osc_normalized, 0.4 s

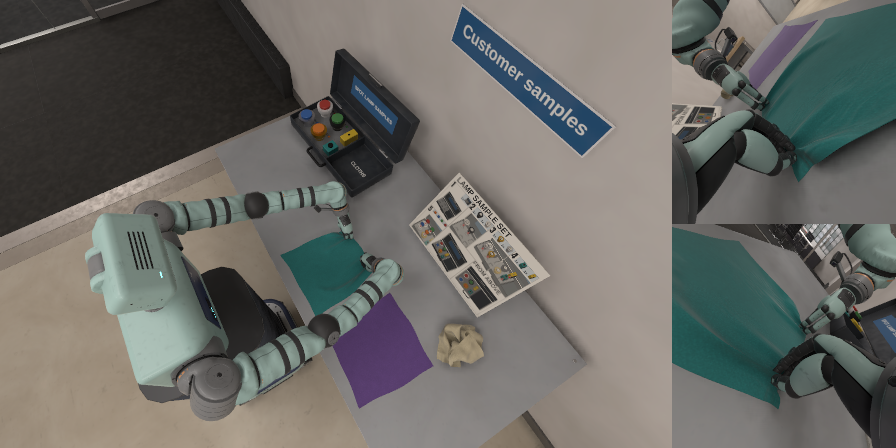R 582 -78 14, 0 0 -100, 0 100 0, 0, tips 14 36 103, 18 47 104, 4 47 104. L 583 78 14, 0 1 -100, 0 100 1, 0, tips 13 -35 102, 17 -45 104, 4 -45 104. Base. Camera 299 -368 1207, 21 38 -90, 86 -51 -2

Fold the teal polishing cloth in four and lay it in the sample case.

[-0.030, -0.002, 0.127, -0.004, -0.033, 0.005, 1.00, 0.005, 0.006, -0.003, -0.002, -0.006, 0.002, 0.000, 0.000, 0.000, -0.027, 0.002, 0.132, -0.014, -0.031, -0.001, 1.00, 0.000, 0.000, 0.000, 0.000, 0.000, 0.000, 0.000, 0.000, 0.000, 0.000, 0.000, 0.000]
